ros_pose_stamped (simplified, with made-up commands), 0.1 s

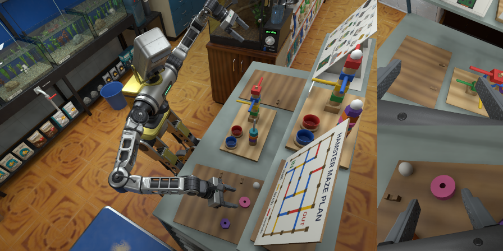R 549 -387 60, 72 26 -65, 34 -94 0, 61. L 434 319 407, 77 0 -64, 1 -100 0, 110. Base. Camera 647 -769 1010, -34 57 -75, 92 35 -16
right_pose: {position: {x: 0.5492, y: -0.3872, z: 0.0605}, orientation: {x: -0.894, y: -0.155, z: -0.413, w: 0.074}}
right_gripper: {position: 0.0613}
left_pose: {position: {x: 0.4339, y: 0.3190, z: 0.4075}, orientation: {x: -0.906, y: -0.004, z: -0.424, w: 0.000}}
left_gripper: {position: 0.1100}
base: {forward: 0.0000, left: 0.0000, turn_left: 0.000}

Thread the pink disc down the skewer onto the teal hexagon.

right_pose: {position: {x: 0.5596, y: -0.3840, z: 0.0519}, orientation: {x: -0.894, y: -0.155, z: -0.413, w: 0.074}}
left_pose: {position: {x: 0.4339, y: 0.3189, z: 0.4075}, orientation: {x: -0.906, y: -0.004, z: -0.424, w: 0.000}}
